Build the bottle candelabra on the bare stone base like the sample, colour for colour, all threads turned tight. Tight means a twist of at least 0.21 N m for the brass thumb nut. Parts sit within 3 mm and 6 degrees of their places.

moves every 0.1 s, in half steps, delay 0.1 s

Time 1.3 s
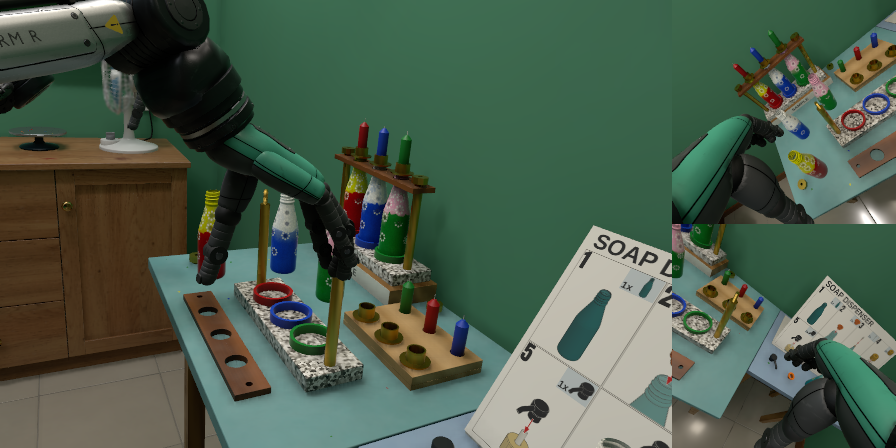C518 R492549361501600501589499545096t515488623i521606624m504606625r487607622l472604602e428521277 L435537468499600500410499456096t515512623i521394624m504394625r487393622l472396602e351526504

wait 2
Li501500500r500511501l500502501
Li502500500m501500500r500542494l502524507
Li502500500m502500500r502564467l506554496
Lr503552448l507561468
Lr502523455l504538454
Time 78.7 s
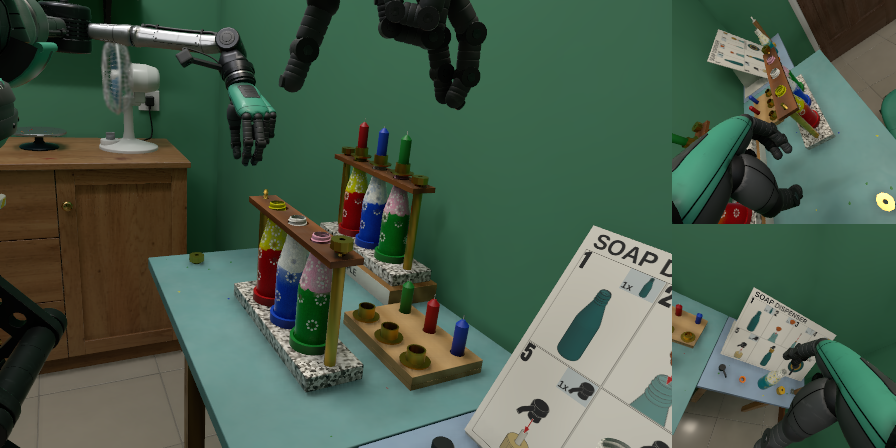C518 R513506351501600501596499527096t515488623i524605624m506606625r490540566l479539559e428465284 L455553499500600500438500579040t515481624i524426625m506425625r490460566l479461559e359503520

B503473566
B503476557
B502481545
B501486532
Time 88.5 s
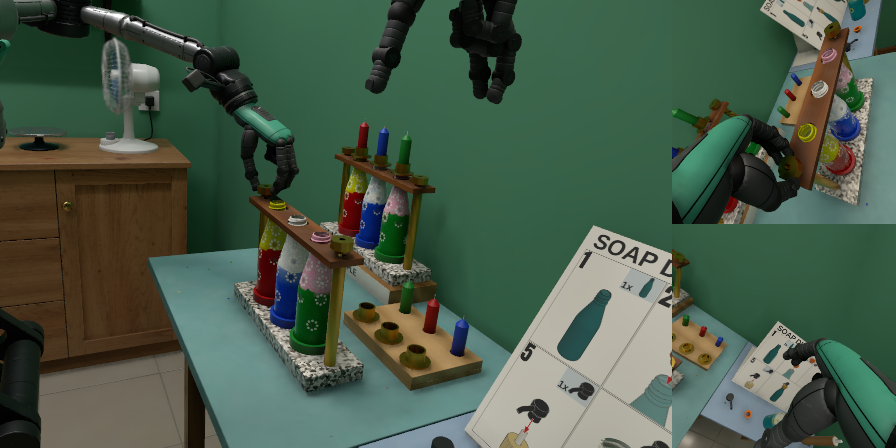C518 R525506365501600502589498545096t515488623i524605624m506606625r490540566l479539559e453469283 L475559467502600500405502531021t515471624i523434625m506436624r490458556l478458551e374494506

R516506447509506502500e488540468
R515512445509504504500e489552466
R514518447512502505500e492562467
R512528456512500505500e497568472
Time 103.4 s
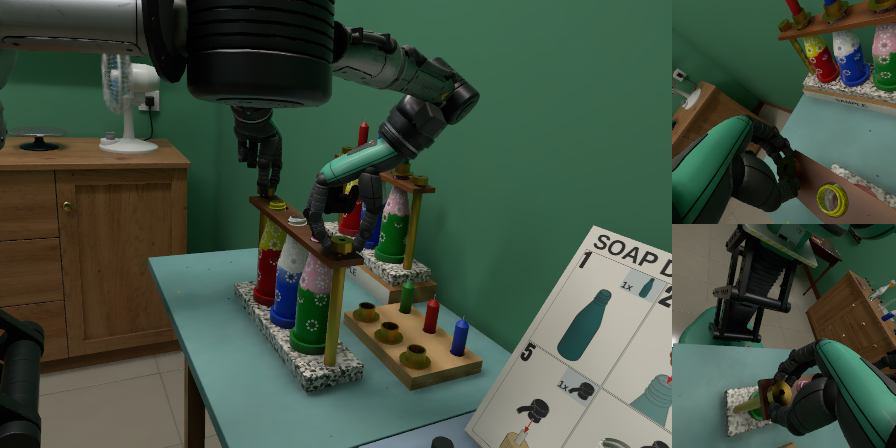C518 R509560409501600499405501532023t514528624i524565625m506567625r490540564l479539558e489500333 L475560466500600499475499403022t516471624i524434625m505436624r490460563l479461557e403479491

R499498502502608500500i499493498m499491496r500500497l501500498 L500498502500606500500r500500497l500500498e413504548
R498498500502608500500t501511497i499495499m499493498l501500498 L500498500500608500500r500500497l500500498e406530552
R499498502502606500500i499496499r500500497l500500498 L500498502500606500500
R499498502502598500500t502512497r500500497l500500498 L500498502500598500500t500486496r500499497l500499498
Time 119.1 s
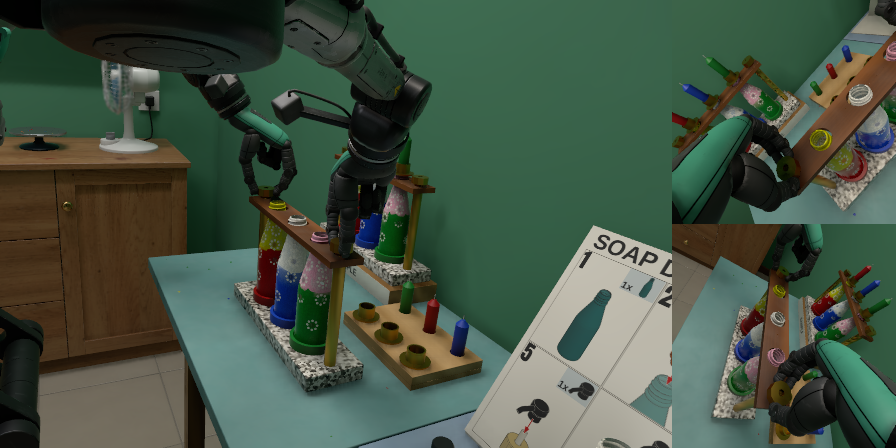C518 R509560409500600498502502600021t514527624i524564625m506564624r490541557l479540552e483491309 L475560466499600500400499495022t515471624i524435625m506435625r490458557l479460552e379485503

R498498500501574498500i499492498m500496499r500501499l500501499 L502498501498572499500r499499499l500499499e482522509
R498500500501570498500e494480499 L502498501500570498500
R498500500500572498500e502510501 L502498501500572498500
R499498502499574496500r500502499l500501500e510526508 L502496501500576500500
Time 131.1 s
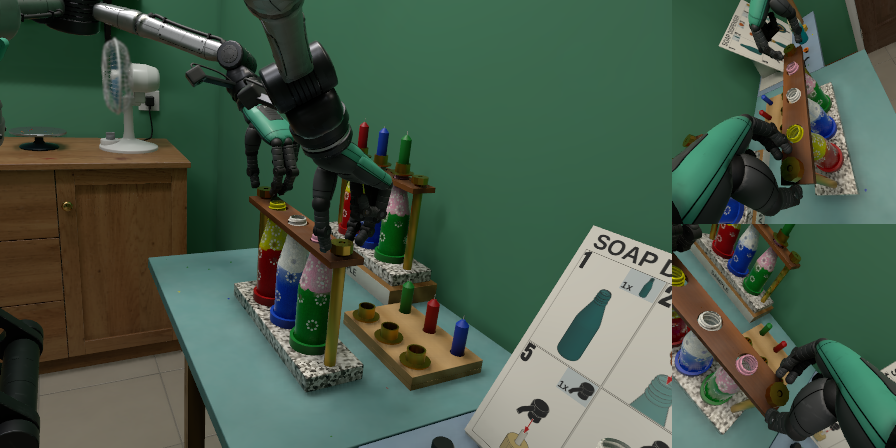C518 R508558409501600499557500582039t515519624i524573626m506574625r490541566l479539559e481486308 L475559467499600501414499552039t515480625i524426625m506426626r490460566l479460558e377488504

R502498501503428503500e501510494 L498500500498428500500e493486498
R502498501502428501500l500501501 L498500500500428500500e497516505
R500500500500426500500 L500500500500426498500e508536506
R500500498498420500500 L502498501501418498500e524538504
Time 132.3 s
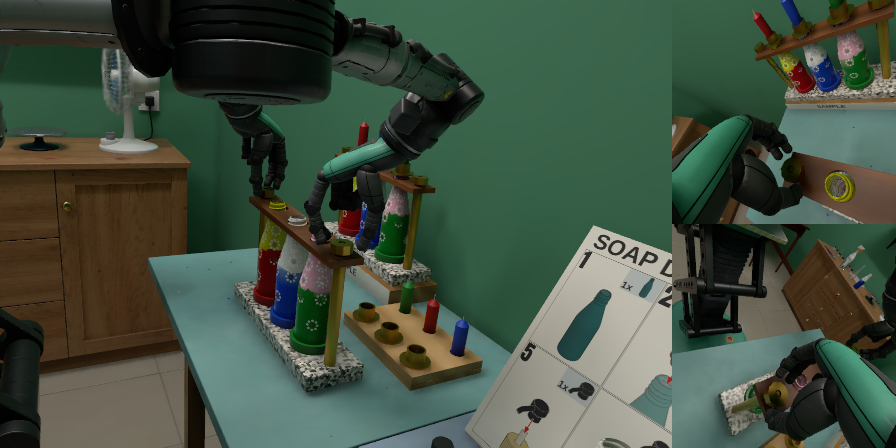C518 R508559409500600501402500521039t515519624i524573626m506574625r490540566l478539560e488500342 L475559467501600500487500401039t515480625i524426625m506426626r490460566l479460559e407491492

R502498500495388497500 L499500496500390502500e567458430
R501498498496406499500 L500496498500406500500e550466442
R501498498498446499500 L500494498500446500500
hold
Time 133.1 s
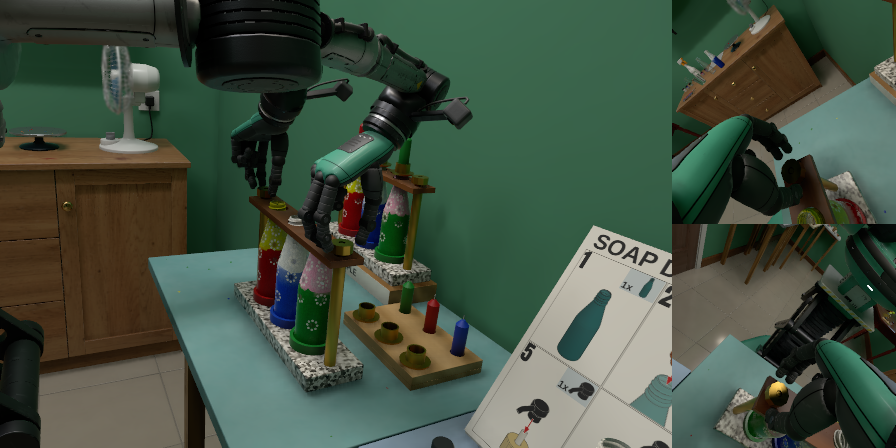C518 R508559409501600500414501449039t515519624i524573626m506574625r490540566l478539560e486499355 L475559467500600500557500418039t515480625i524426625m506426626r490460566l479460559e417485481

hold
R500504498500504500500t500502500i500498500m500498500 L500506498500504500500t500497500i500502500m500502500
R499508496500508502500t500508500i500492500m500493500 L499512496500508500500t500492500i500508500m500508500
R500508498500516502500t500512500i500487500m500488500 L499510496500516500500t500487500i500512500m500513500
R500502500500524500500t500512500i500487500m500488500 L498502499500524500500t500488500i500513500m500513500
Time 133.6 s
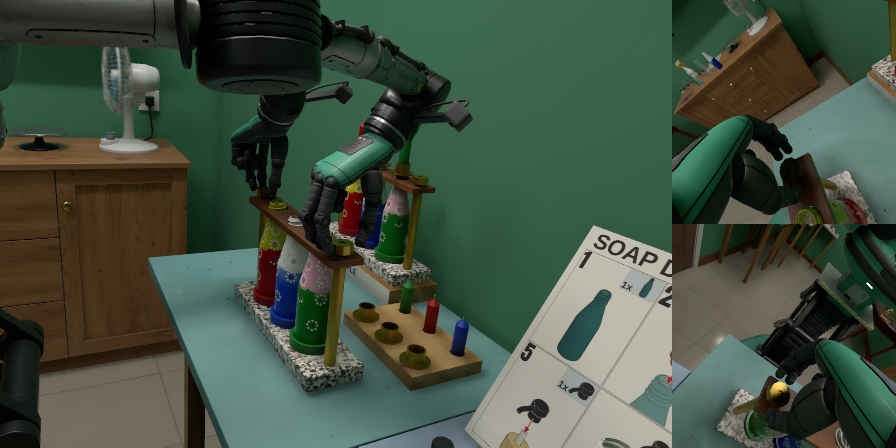C518 R508560408500600500412500453031t515524624i524569626m506570625r490540566l478539560e486500355 L475561466500600500554500416030t515475625i524431626m506431626r490460566l479460559e417486481

R498500500500532500500t500502500i500493500m500495500 L498498500500532500500t501496498i500501499m500500498
R498500499500542500500t501507498i499495498m500496498 L499500502500542500500t502482493i498506497m500504496r500500498l500500499e482480511
R498500500500568498500t503523492i498490496m500490495r500500498l501500498 L500500502500570500500t503468486i497513494m500509493r500500497l501500497
R498500500501592498500t505537484i497484493m499484492r500500497e514496422 L501498504500596500500t504464484i497516494m499513494
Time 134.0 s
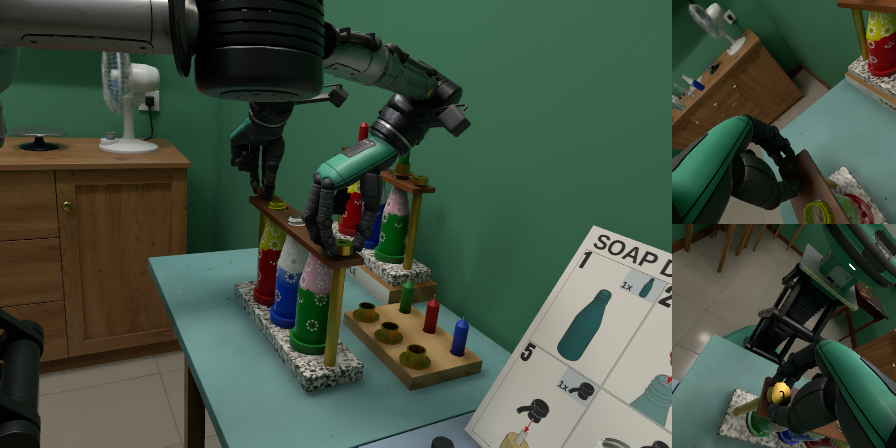C518 R508560408500600499402500478022t515527625i524562626m506565626r490540566l478539560e487501348 L474561466500600500529500404021t515471624i523434625m506437624r490460565l478460559e413482484

R498500500502606500500t505539481i497481492m499481490l501500497 L499496504500610500500t504465484i498518493m499513494r500500497
R496498501502610500500t505539482i497480492m499479490r500500497e502492392 L501496504502612500500t505463483i498520493m499516494r500500497l500500498e421486548
R497498503502610500500r500500497l501500497 L501496504502612500500l500500498
R497498503502610500500e486482394 L503496503500614500500m500515494r500500497l500500498
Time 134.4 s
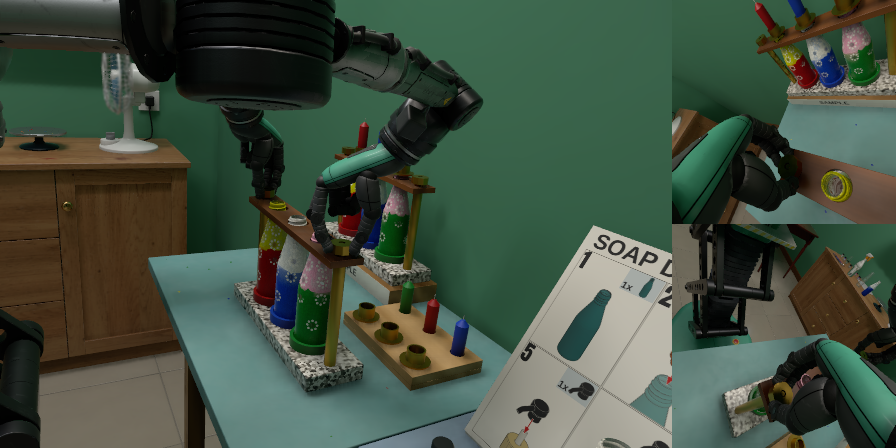C518 R508560408501600499409501542018t515529624i525561625m505564625r490540563l479539557e489500333 L474561466499600500463500407019t515470624i523434625m505438623r491460562l479460556e402480492

R499498502502610500500t505538482i495483493m500481491r500500497l500500498 L502498501498614500500l500499498e401530551
R499498502500608500500t504536484i495484494m500482492l500500498 L502498501500610500500r500500497l500499498
R499498504502596500500t504535485i496485494r500501497l500500498 L502498501500600498500
R500498502502586500500t504534485m500483492l500501498e481454464 L502498500500590500500r499499498l500499498e463512509
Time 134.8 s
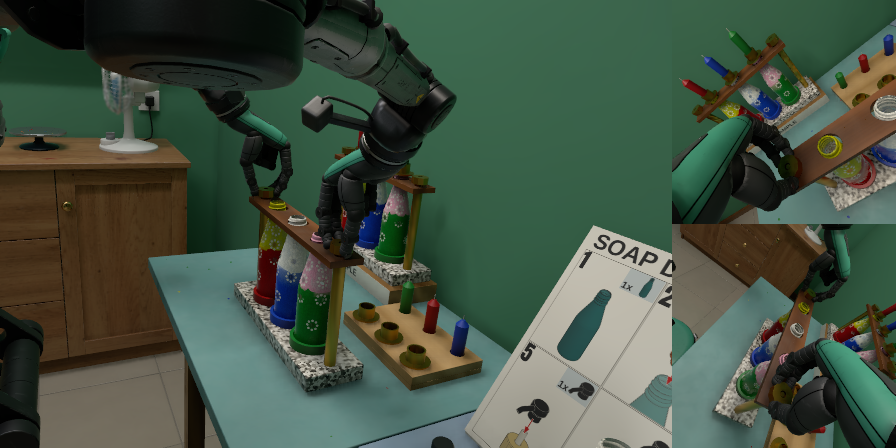C518 R508560409500600499465501594018t515529624i524560625m505564625r490540559l479540554e485495313 L475561467499600500407499462018t515470624i524435625m505439624r491460559l479460553e384484502

R500498502501578498500t504533486i497485494l500501498 L504498499500582500500
R500500502500574498500t505532487i496486495m500484493r499501499 L503498497500576500500
R500500502500570500500l500501499e492470500 L501496498500572500500r500498499e495538512
R500500502500568500500t505531488r500501499e500498498 L503496497500572500500e500556510
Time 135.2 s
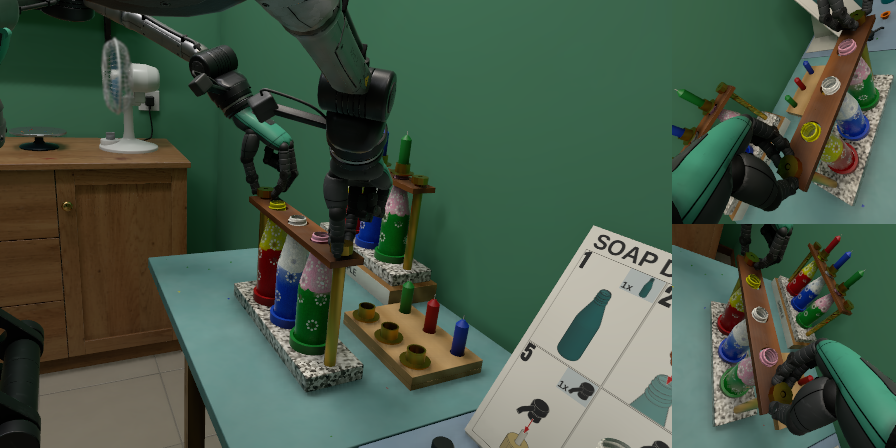C518 R508560409500600500528500596019t515529624i524560625m506564625r490541557l479541552e481485308 L475561467499600501404499527018t514470624i524435625m505439624r490459557l478459551e377489504

R502498501500568498500r500501499l500501499e506512507 L501498498500576500500
R502498500500564498500 L501496496500578500500
R502498500500558498500 L501496496498570500500
R502498500498554499500 L501496496498560500500
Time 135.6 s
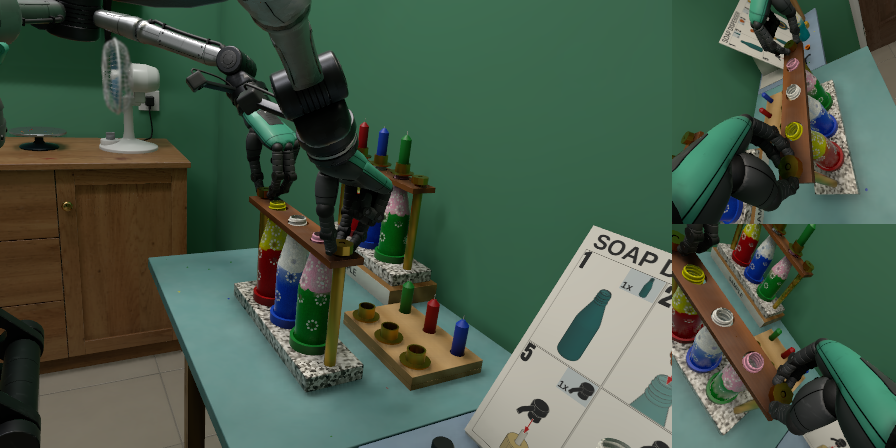C518 R508560409500600500567500574019t515529624i524561626m505564625r490542556l478542551e482486310 L476561467500600501431499572018t515470624i524435625m505439624r490458556l478459551e382497505

R502498500500552500500 L499496496500554500500
R502498500500550500500 L499496494502552500500
R501498498500550498500 L499496494500552500500
R500498498498550499500e509488543 L499496494500554502500e543502483
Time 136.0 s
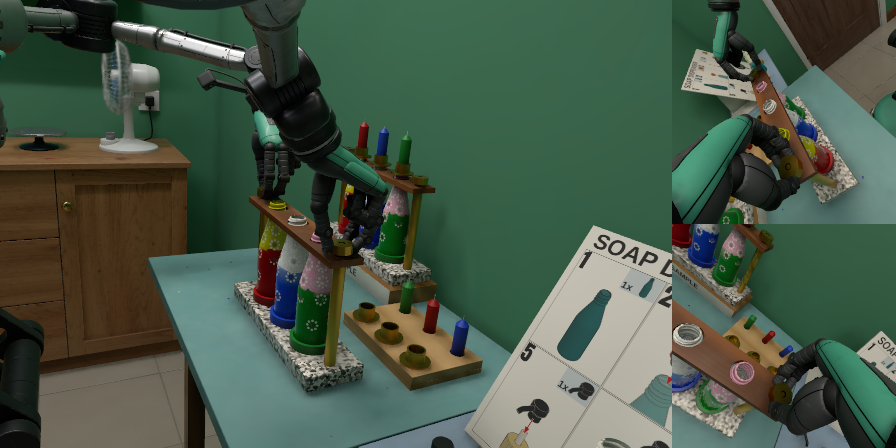C518 R508560410500600500589500545019t515529624i524561626m505564625r490542556l478542551e484485317 L476561467500600500463500593018t516470624i524435625m505440624r490458556l478459551e389501502

R500498498500550498500 L499496494500554502500t502463482i497520492
R501498498500550500500 L497496495502552501500
R501496496500550500500 L497496495502552500500t499463482m501512493
R499498496498548500500e503490547 L497496495502550501500
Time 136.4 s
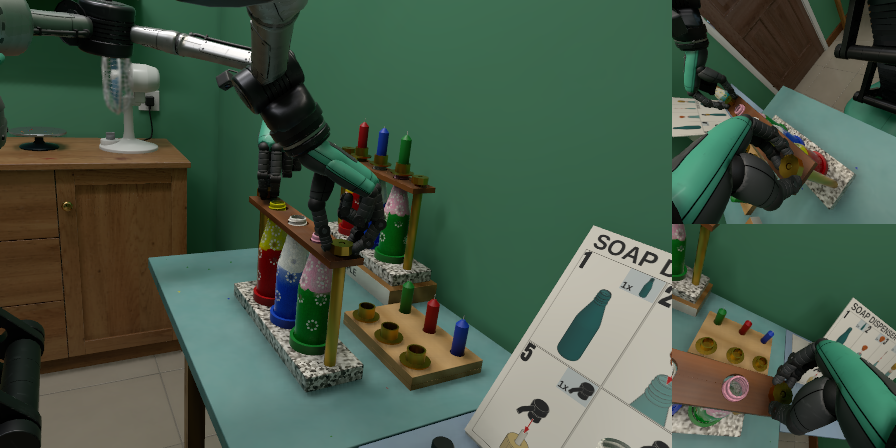C518 R508560410500600500599500511019t515529624i524560626m505564625r490542556l478542551e486485326 L476561467500600500498500600018t519470624i522434625m505441624r490458556l478459551e399502498

R499498496498536499500 L495496495500540502500
R499498496500524498500 L495496495500528502500t496464483i498522492m500511494
R499498496500518500500 L493496498502520501500
R497498497500500500500 L497498497500500500500
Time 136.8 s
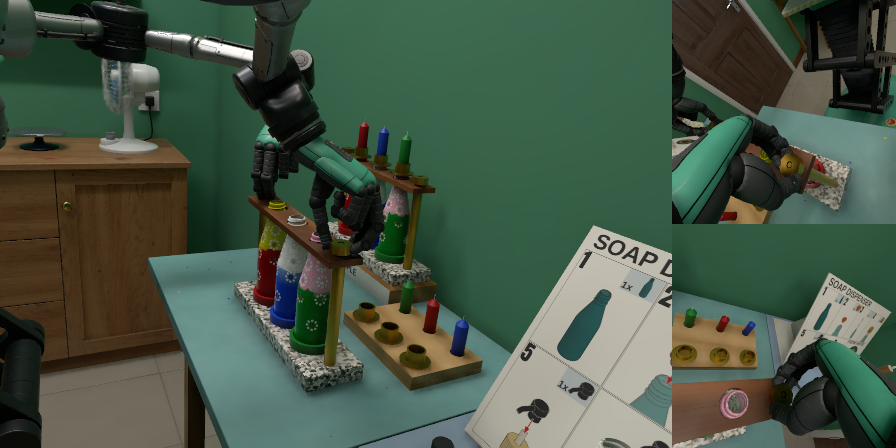C518 R508560410500600500599500487019t513528624i524560625m506564626r490542556l478542551e486484332 L477561466500600499523501597018t520470624i522433625m506441624r490458556l478459551e404502495

Lt494464483
R497498497
hold
Rt507531487r500501500 Lt494464483
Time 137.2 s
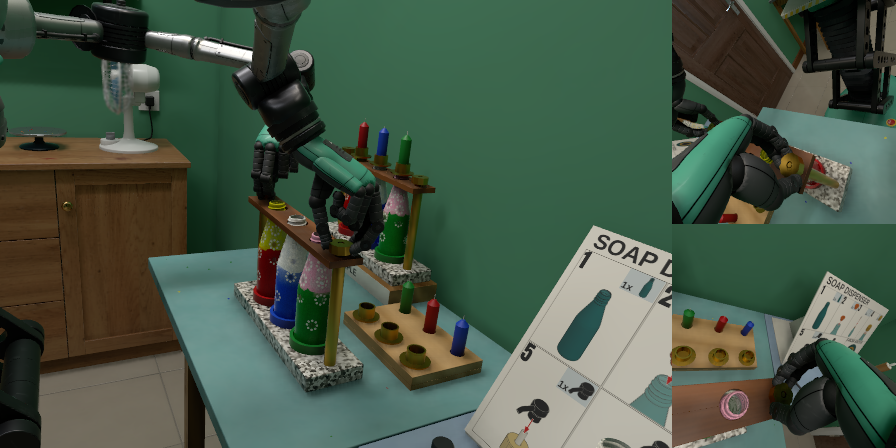C518 R508560410501600500599499489019t513529624i524560626m506565626r490542556l478542551e486484331 L477561466501600498521502598018t519470624i522433625m506441624r490458556l478459551e403503496

L500498498500500500500
hold
L497498497t493464483
Rt507530488m500483492
hold
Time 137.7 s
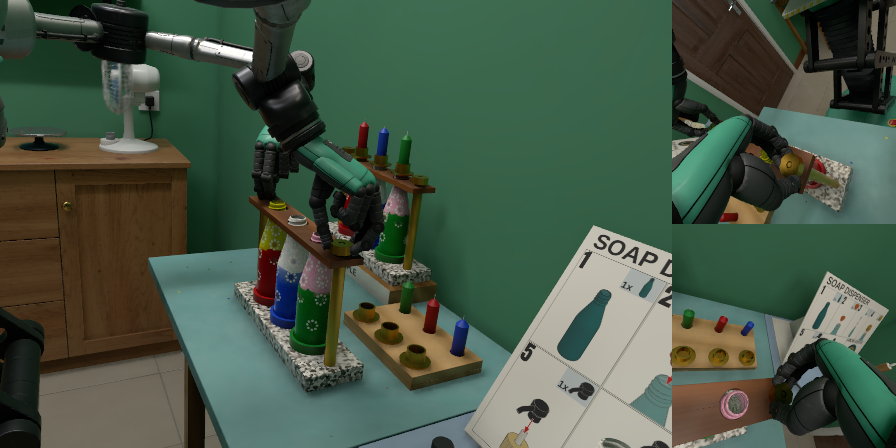C518 R508560410501600500599499489019t514529624i524560626m506565626r490543556l478542551e486484331 L477561467501600497520502598018t517470624i522433625m506440624r490458556l478459551e403503496

R497498497500498500500t504517495i498492497m500490496 L497498497502500501500t496479493i500513497m500506497
R497498497500494502500t500502500i500499500m499499500 L497496495506496501500t500498500i500501500m500501500
R497498497500488502500t500499500i500501500m499501500 L497496495507494502500t500501500i500499500m500499500
R497498497500484502500t500499500i500501500m499501500 Lt500501500i499498500m500498500
R497500497500482500500t500499499i499501499m500502499 L498498499502498501500t499500499i499497500m500497500
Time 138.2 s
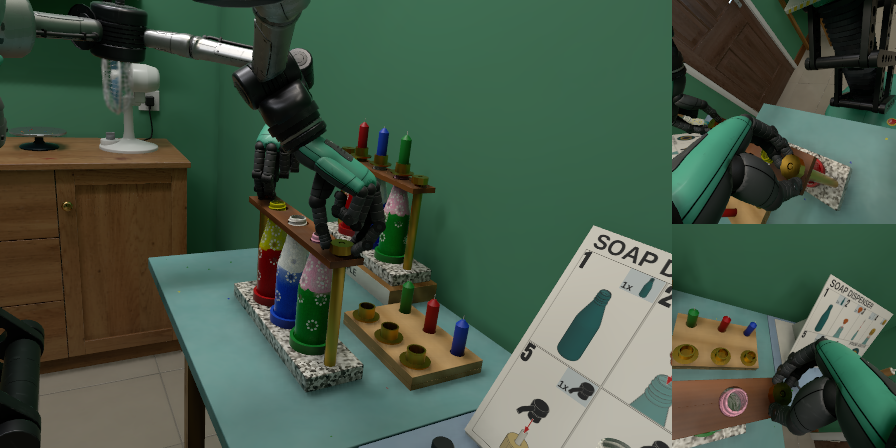C518 R508560410500600500600500495023t514527625i524563626m506567626r490543556l478542551e486484329 L477561466500600500517500599023t518474625i522432625m506439624r490458556l478459551e403502496

R498500499500480500500t499498499i499502499m500502499 L498500499t500500499i500497500m500497500
R497498497500474502500t500493499i500509499m500507499r500498502l500499501 L496498499t499506499i500492500m500490501r500502502l500501502
R501494494500466502500t500492500i499513499m500508500r500499504l501498505 L493494498t498508500i501494500m500490501r500502506l501503503
R501494494500450500500t501495501i500510500m501505500l500499504e491500447 L491490498i501497500m500491501r500500505l500502505
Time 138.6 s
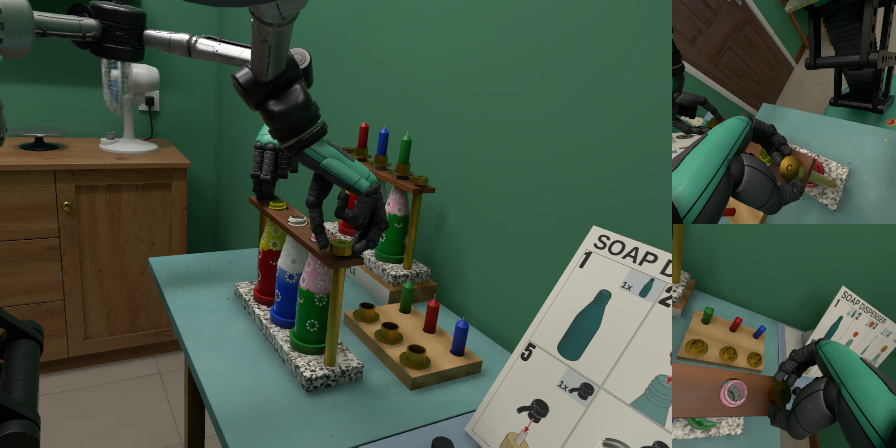C518 R508559409500600500599500514036t514521624i524571625m505573625r490541558l478541552e485484323 L476560466500600501516499599036t517479624i522425626m506431625r490459558l478460553e402502496

R501494496500428500500i500503500m501501500r500499506l500499503 L496490499t498502501i501501500r500500503
R498496499500410502500r500499505l500500502e482508428 Lt499499500r500500502l500500502
R498496499500402502500r500499505 L500496500r500500502l501500502
R500496500502404501500r500500502l501500502 Lr500500502
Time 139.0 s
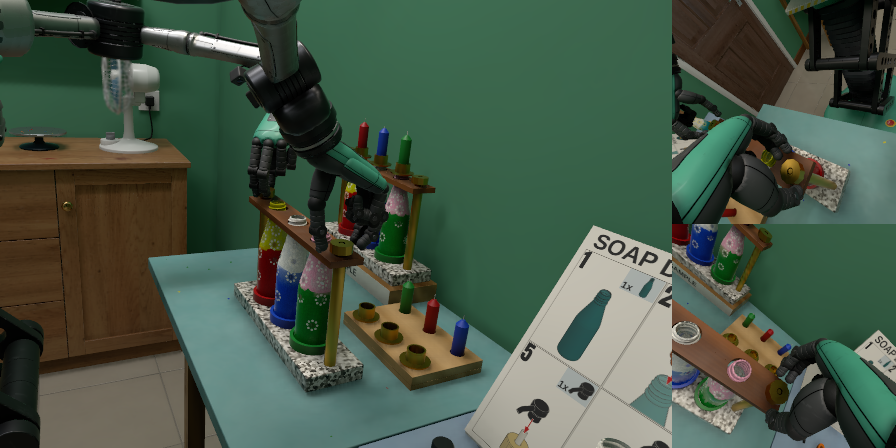C518 R508559408500600499575501567040t515519625i524575625m506574625r490540564l478540556e482486310 L475559466500600501516499599040t515481624i523426626m506426625r490459563l478461557e401502497

R500496502502414501500r500500502 Lr500500502
R500498502502422501500l500500502 L500498500r500500502l500500502
R500498502502422501500e504534493
R500500500502422501500l500500502e510562500 Lr500501502e502500500
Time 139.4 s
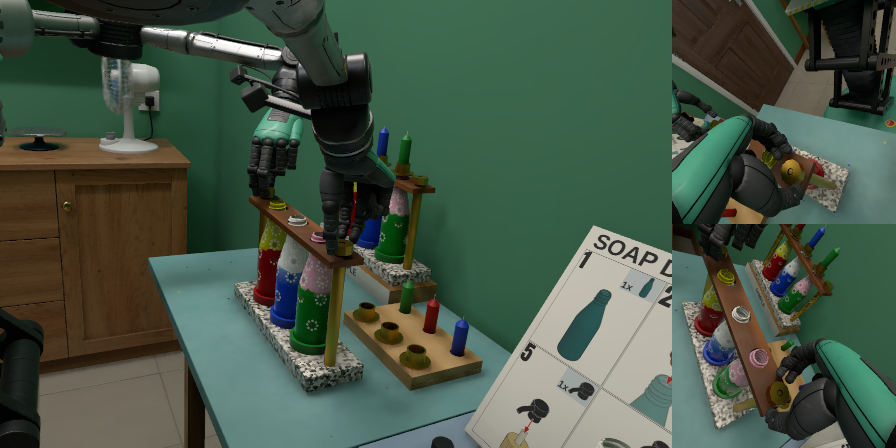C518 R508558409500600500525500597040t515519625i524574625m506574625r490540566l478540558e481490306 L475559466500600501516499599039t515480624i523426626m506426625r490459565l479461559e401501497

R500500500500418500500e513568511
R500500498500410500500 L500500500
R500498500502418500500l500499500
R498500500502452501500
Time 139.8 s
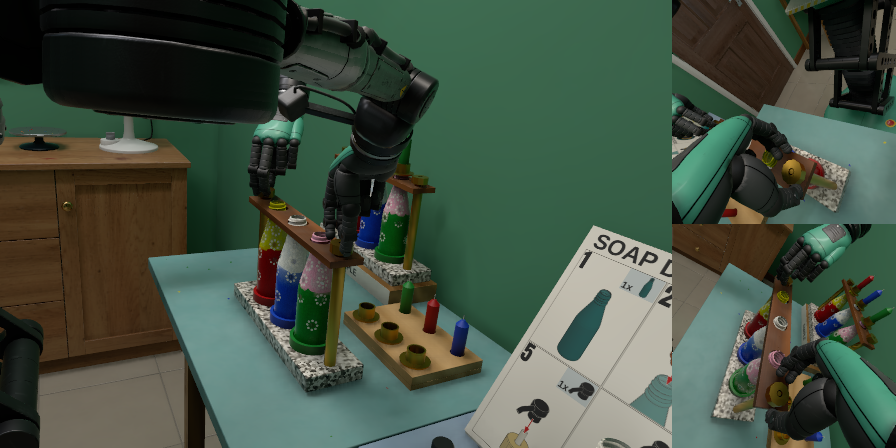C518 R509558408500600500467500594040t515519625i524574625m506574625r490540566l478539559e485501311 L475559466500600501516499599039t515480624i523426626m506426625r490460566l479461559e401501497

R498500500500482500500
hold
hold
R500498500
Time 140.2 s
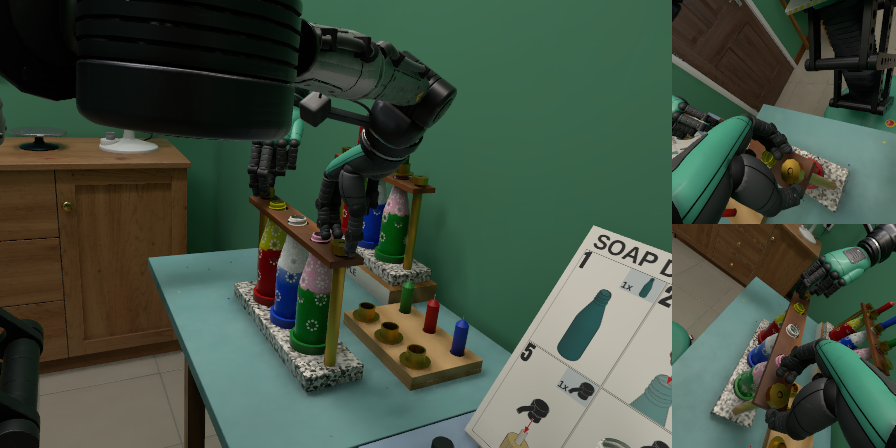C518 R508558408500600500460500592040t515519625i524574625m506574625r490540566l478539559e485502313 L475559466500600501516499599039t515480624i523426626m506426625r490460566l479461559e401501497

hold
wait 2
R500504500500502500500t500503500i500499500m500498500 L500504502500502498500t500499500i501502500m500501500
R502510500t500508500i500494500m500493500 L500510502498502499500t500493500i501508500m500507500
R500510500500504500500t500513500i500489500m500488500 L500508502498502500500t500488500i500513500m500512500
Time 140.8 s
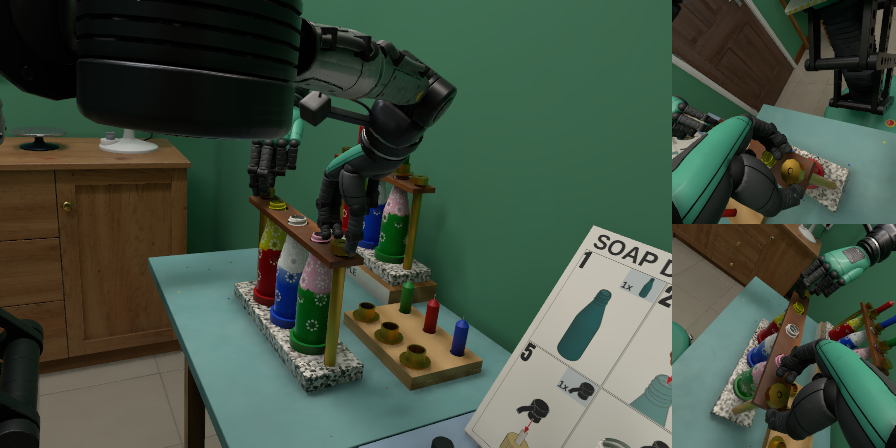C518 R508559409500600500461500592038t515521625i524574625m506573625r490540566l478539559e485502313 L475560466500600501517499599038t515480624i524427626m506427625r490460566l479461559e401502497

Rt500512500i500489500m500488500 Lt500489500i500513500m500512500
R500500500500504500500t500502499i500492500m500496500 L500500500500504500500i500507500m500505500
R500500500500506500500t502515495i499497499m499495497r500500498l501500499 L500500500500506500500t500493498i499505498m500502498r500500499
R500500500500508500500t504530488i498491496m499488493r500500497l501501497 Lt502477492i497511495m500509495r500500497l500500498
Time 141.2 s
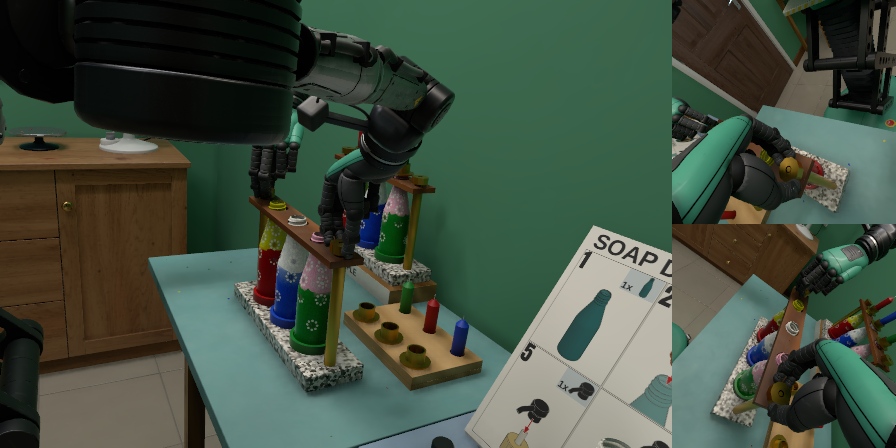C518 R509560409500600500463500593024t514526625i524564626m507565626r490540566l478539559e485502312 L475560466500600500519500598023t515474625i525436627m506436626r490460566l479461559e402502496

R500500500500510500500t505541481i497486494m499483491 L500502500500504500500t504464484i496518492m499516492l501500497
R498498500500520500500t505538482i497485494r500500497l501500497 L500500500t504461482i497520492m499518492r500500497
R499498502500530500500t506539482i497483494m499481492r500500497l500500498 Lt504461482i497522492m499519492r500500497l501499497
R499498502500540500500l500500498 Lr500500497
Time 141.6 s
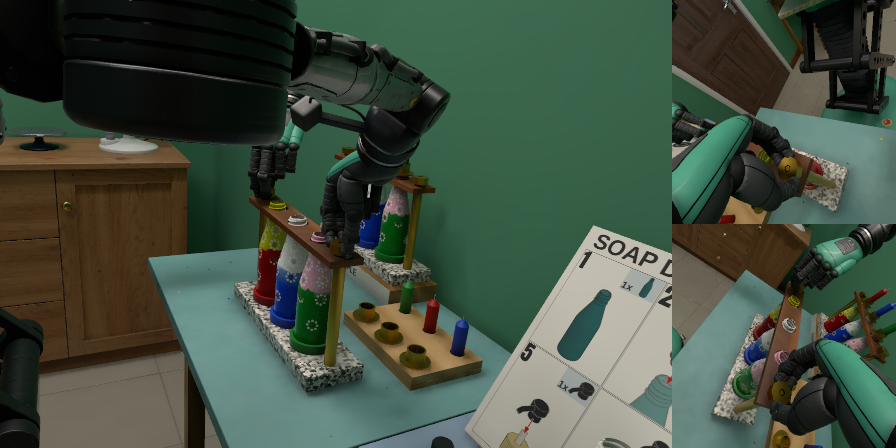C518 R509560408500600500473500596020t512530624i523564625m506565625r490540563l479539556e484502310 L475561466500600500521500598020t516471624i525436625m506437625r490460563l479461556e403502496

R501498504502546500500t509538482i498483494r500500497l500501498e490478478 Lr500500497l500500498
R501498504501548498500m501481491l500501498 Lt503462482i495520492r500500497l500500498
R503498503500548498500t512539482r500500497l500501498 Lt503463483i495519492m500517492l500500498
R503498503500538500500 Lt503464484i495519493m500516493r500499497l500499498
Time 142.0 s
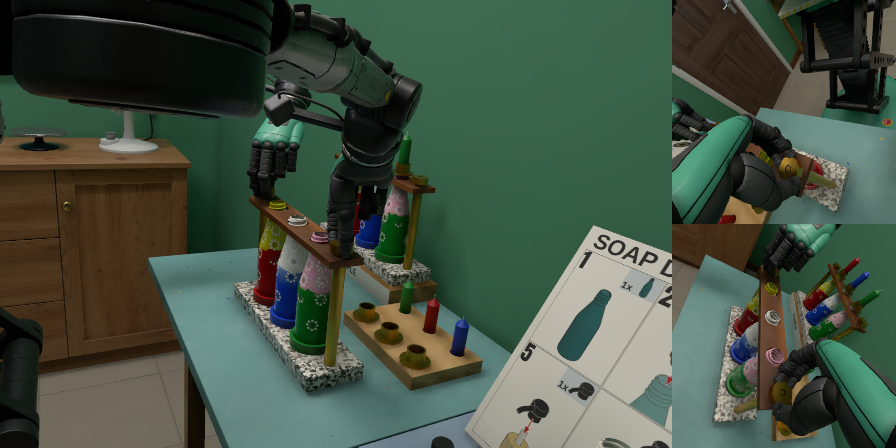C518 R508560408500600500504500600019t509530624i524563624m506565625r490540559l479540553e482498306 L475560466500600500521500598019t516471624i525437626m506437625r491460559l479460554e403502496

R500496502500526500500 Lt502465485i496519493
R500498502500520500500t515539481r499501498l500501498 Lt502466485i496518493m499515493l500499499
R502498501502518500500 Lr499499499l500499499
R502496501502518500500t517539481 Lt502467486
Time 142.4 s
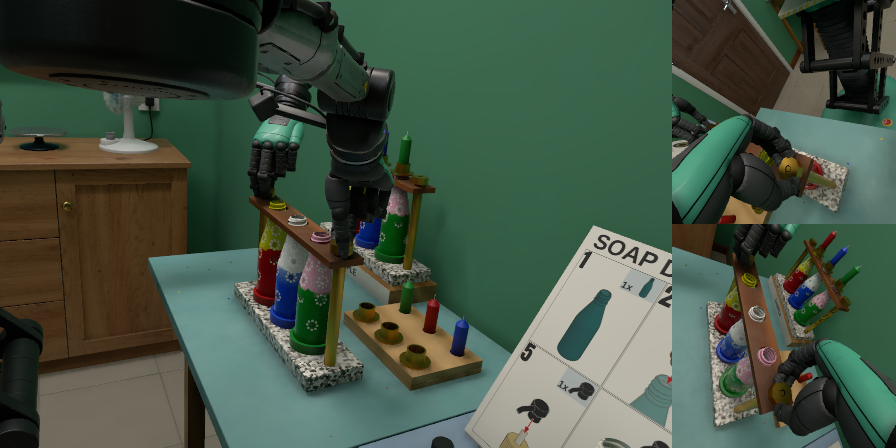C518 R508560409499600500522500598019t507530623i524562624m508565625r490541557l478541551e482497305 L475560466500600500521500598020t516472624i525437626m506437625r491459557l479459552e403502496

R502496501500518498500t518539481m497480490r500502499
R502498501500518498500 Lr500498499
R502498501500518500500
R500500500500500500500t519540480m500481491 L500500500
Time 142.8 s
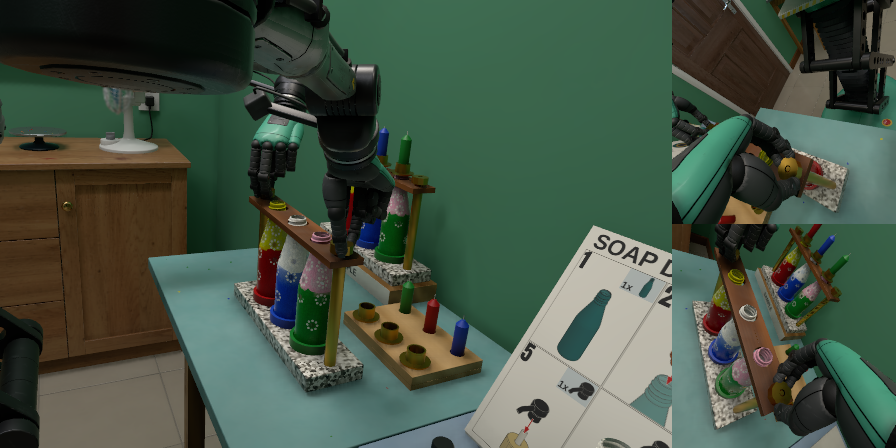C518 R508560409500600500533500594019t508530623i524562624m505565625r490542556l478542551e481496304 L475560466500600500521500598020t516472624i524437626m505437625r490458556l478459551e403502496

hold
hold
hold
hold
